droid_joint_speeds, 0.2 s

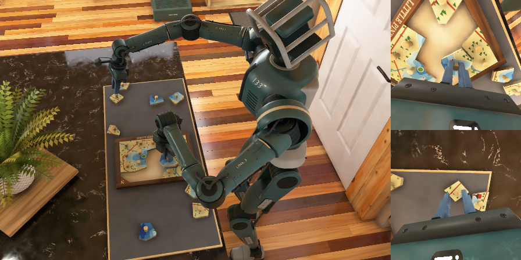R joints 92 20 -109 42 -74 66 -4, 677 -217 71, 22 10 -97, 40 -92 0, 27. L joints 68 39 -72 108 -105 98 -69, 430 149 57, 0 0 -100, -73 69 0, 13. Torso joints 461. Base. Camera 363 1033 1236, -2 -66 -75, -100 1 2

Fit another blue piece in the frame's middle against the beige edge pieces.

[-0.09, 0.00, -0.05, 0.06, -0.08, -0.17, 0.11, 0.75, -0.02, -0.04, -0.03, -0.07, -0.01, 0.01, 0.02, 1.00, 0.000, 0.000, 0.000, 0.00]
